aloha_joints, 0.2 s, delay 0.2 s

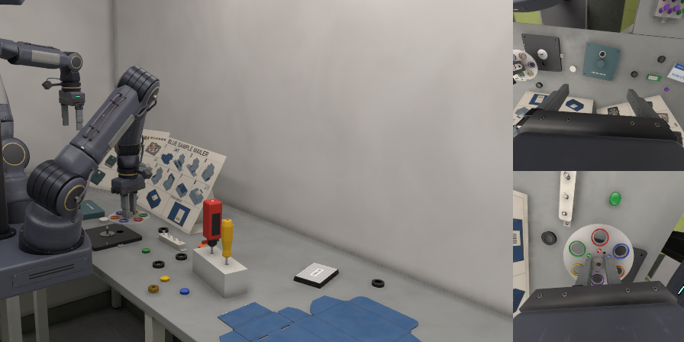R joints -23 50 18 104 -42 49 -39, 383 38 98, 0 0 -100, -95 -32 0, 23. L joints 8 -2 -7 95 -20 83 -13, 350 386 343, 0 0 -100, 0 100 0, 110. Torso joints 588. Base. Camera -410 -1443 651, 66 72 -24, 74 -67 4
[0.135, -0.039, -0.122, 1.652, -0.345, 1.444, -0.227, 1.00, -0.394, 0.871, 0.317, 1.814, -0.727, 0.852, -0.681, 0.21, 0.588, 0.000, 0.000, 0.000]

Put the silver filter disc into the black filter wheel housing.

[0.135, -0.039, -0.122, 1.652, -0.345, 1.444, -0.227, 1.00, -0.496, 0.973, 0.373, 1.802, -0.787, 0.842, -0.767, 0.12, 0.588, 0.000, 0.000, 0.001]
